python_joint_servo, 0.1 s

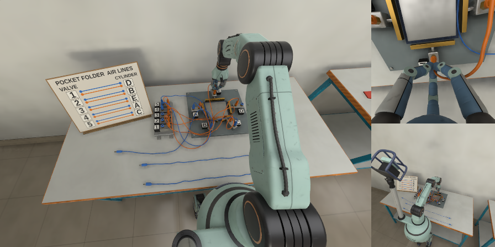R joints 3 57 61 1 57 -57, 648 -38 902, 0 0 -100, 59 81 0, 0, tips 0 -6 147, 4 3 147, -8 5 148. Torso joints 315. Base. Head -5 60. Camera 36 204 1551, 50 -4 -87, -9 -100 0
arm.servo_j([0.060, 0.994, 1.065, 0.012, 1.002, -1.003])
arm.gripper.move(0.000)
arm.move_thumb(0.000, -0.006, 0.147)
arm.move_index(0.004, 0.003, 0.147)
arm.move_middle(-0.008, 0.005, 0.148)
torso.move(0.315)
base.move(0.000, 0.000, 0.000)
head.move(-0.087, 1.046)

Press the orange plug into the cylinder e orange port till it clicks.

arm.servo_j([0.060, 0.974, 1.068, 0.010, 1.020, -1.002])
arm.gripper.move(0.023)
arm.move_thumb(0.000, -0.023, 0.146)
arm.move_index(0.021, 0.012, 0.146)
arm.move_middle(-0.021, 0.012, 0.146)
